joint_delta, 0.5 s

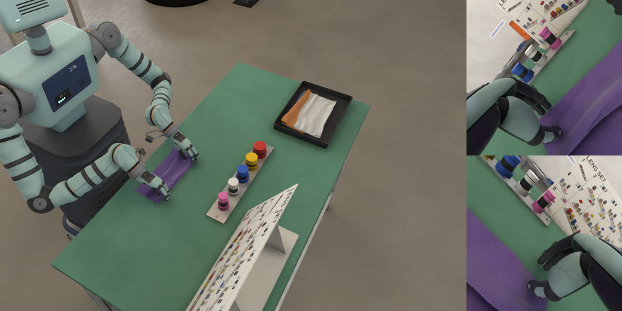R joints 33 23 -45 109 23 -99 91, 493 -78 16, 22 -1 -98, 97 -5 22, 26, tips 13 22 104, 18 61 105, 4 61 105. L joints 28 29 -41 115 25 -92 81, 483 111 18, 22 -1 -98, -98 4 -22, 28, tips 12 -20 104, 18 -61 105, 4 -61 105. Torso joints 256. Base. Camera 1078 -609 1103, -31 57 -76, 88 48 0

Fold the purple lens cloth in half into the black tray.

R473498496533489478506511t499488502i500500500m500500500 L483500498521492489505508t501508500i500500500m500500500 B500500500
